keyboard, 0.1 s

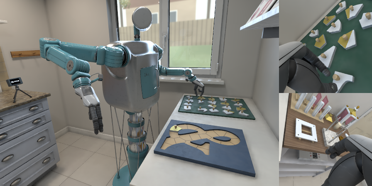R -177 269 549, 0 100 0, 49 0 -87, 96, tips 15 -12 123, 21 106 124, 4 106 125. L 510 449 1390, -1 100 0, -94 -1 35, 8, tips 15 -30 124, 15 -63 125, 6 -43 74. Base. Camera 527, -1 28 96, 100 4 0

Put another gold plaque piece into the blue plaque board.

L> d12 f2 w20 q4 x1
